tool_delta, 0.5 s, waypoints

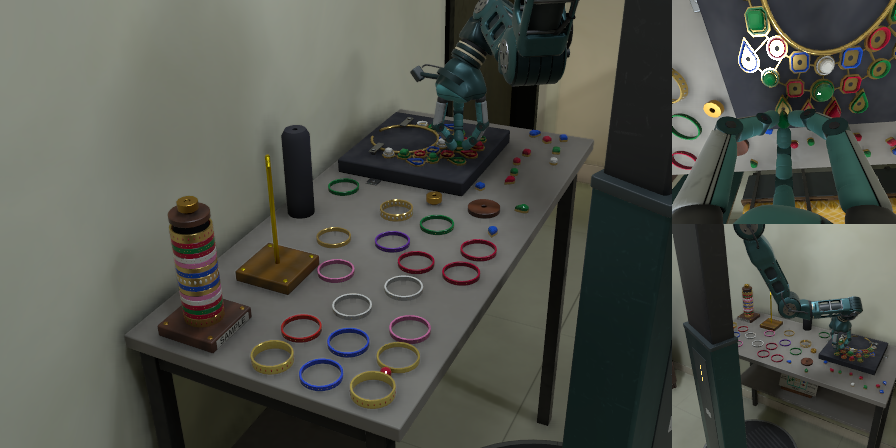R 205 664 1476, 0 100 0, 89 0 45, 12, tips 0 -15 152, 13 7 152, -12 7 152. Base. Camera 739, -2 49 87, 100 5 0

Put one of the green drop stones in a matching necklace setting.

R499500500500500500488t500506496i493494496m506497497 B500500500
